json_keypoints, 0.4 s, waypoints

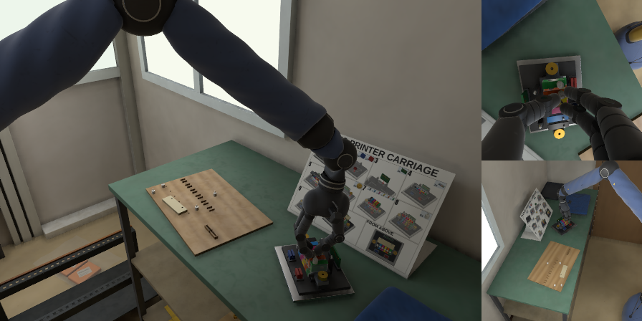R -134 -1052 99, 1 16 -99, 45 88 15, 1, tips 0 -14 176, 15 13 178, -15 8 176. Base. Camera -692 -567 736, 79 -39 -47, -45 -89 -1
{"arm": {"points": [-135.3, -1070.8, 217.1, -139.0, -1061.0, 97.1, -129.5, -1042.3, 100.2], "thumb": [0.0, -13.5, 175.7], "index": [15.2, 12.8, 178.5], "middle": [-15.2, 7.6, 176.4]}, "base": [0.0, 0.0, 0.000]}

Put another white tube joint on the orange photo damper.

{"arm": {"points": [-135.0, -1070.1, 211.2, -138.7, -1060.5, 91.2, -129.8, -1042.8, 94.0], "thumb": [0.0, -11.4, 174.9], "index": [15.2, 8.7, 176.9], "middle": [-15.2, 7.4, 176.3]}, "base": [-0.1, 0.0, 0.000]}
